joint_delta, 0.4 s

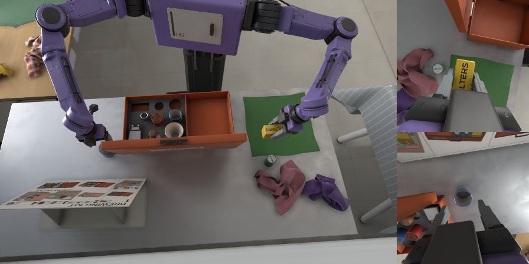R joints 108 50 53 88 -54 -79 39, 549 -313 116, 0 1 -100, 26 -97 -1, 70. L joints 133 106 43 121 -54 -92 -31, 387 360 155, 10 -40 -91, -97 -24 -1, 44. Torso joints 838. Base. Camera 858 156 1111, -39 -8 -92, -19 98 -1

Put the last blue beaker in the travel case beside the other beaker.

R465485492482478544484497 L500500501500500500500497 B500500500
